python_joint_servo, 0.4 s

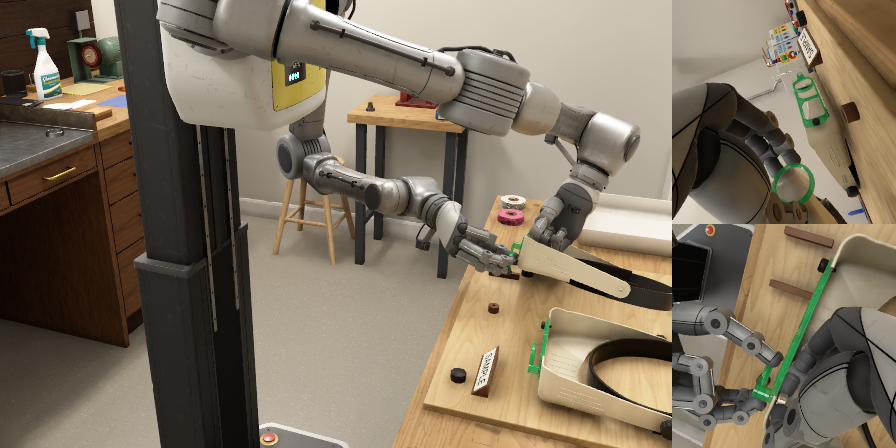R joints 77 -2 -88 55 95 -103 -1, 511 42 974, -40 -84 -36, -8 43 -90, 1, tips 18 39 122, 19 64 124, 7 47 74, -11 44 65. L joints -16 15 -40 118 12 -12 -85, 479 39 951, 97 -6 -23, 2 99 -16, 29, tips 14 -24 134, 27 -70 135, 8 -69 135, -11 -47 60. Torso joints 880. Base. Camera 571 -1009 1466, -33 85 -40, 93 36 0
right.servo_j([1.349, -0.041, -1.529, 0.953, 1.656, -1.793, -0.021])
right.gripper.move(0.001)
right.move_thumb(0.018, 0.039, 0.122)
right.move_index(0.019, 0.064, 0.124)
right.move_middle(0.007, 0.047, 0.074)
right.move_ring(-0.011, 0.044, 0.065)
left.servo_j([-0.279, 0.254, -0.703, 2.065, 0.210, -0.213, -1.491])
left.gripper.move(0.029)
left.move_thumb(0.014, -0.024, 0.134)
left.move_index(0.027, -0.070, 0.135)
left.move_middle(0.008, -0.069, 0.135)
left.move_ring(-0.011, -0.047, 0.060)
torso.move(0.880)
base.move(0.000, 0.000, 0.000)

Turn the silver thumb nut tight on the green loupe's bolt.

right.gripper.move(0.000)
right.move_thumb(0.018, 0.042, 0.121)
right.move_index(0.019, 0.061, 0.122)
right.move_ring(-0.011, 0.045, 0.065)
left.servo_j([-0.136, 0.229, -0.838, 2.165, -0.296, -1.057, -1.766])
left.gripper.move(0.014)
left.move_thumb(0.011, -0.061, 0.121)
left.move_index(0.022, -0.047, 0.125)
left.move_middle(0.007, -0.057, 0.131)
left.move_ring(-0.011, -0.047, 0.061)
